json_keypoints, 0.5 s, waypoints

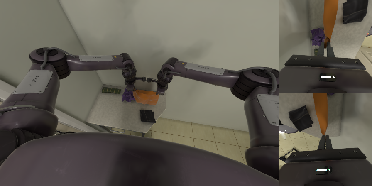R 532 -69 1038, 16 4 -99, 99 0 16, 2. L 535 125 1037, 16 -3 -99, -99 0 -16, 9. Base. Head 9 57. Camera 127 11 1635, 53 8 -84, 15 -99 0
{"right": {"points": [513.1, -73.5, 1156.4, 521.6, -69.1, 1036.3, 543.3, -69.2, 1039.8]}, "left": {"points": [516.0, 128.2, 1155.1, 520.4, 124.6, 1034.4, 549.0, 124.5, 1038.9]}, "base": [0.0, 0.0, 0.000], "head": [0.152, 0.998]}

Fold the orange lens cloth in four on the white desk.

{"right": {"points": [487.7, -83.5, 1145.2, 530.4, -78.8, 1032.7, 548.4, -78.8, 1041.3]}, "left": {"points": [490.2, 116.0, 1144.7, 532.4, 122.9, 1032.1, 550.5, 122.8, 1040.7]}}
